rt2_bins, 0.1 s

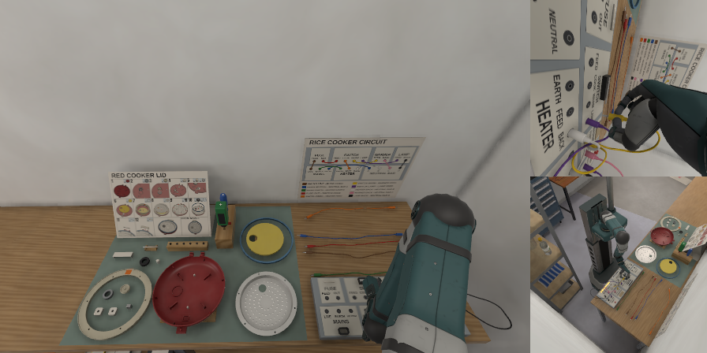R 441 -190 85, 33 -75 -58, 91 41 -1, 1, tips 16 34 107, 20 55 110, 6 46 62. Base. Camera 23 182 940, 74 8 -66, 10 -99 0

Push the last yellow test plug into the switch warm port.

0 129 130 121 133 130 127 255 128 128 128 128 128 128 128 128 128 128 128 128
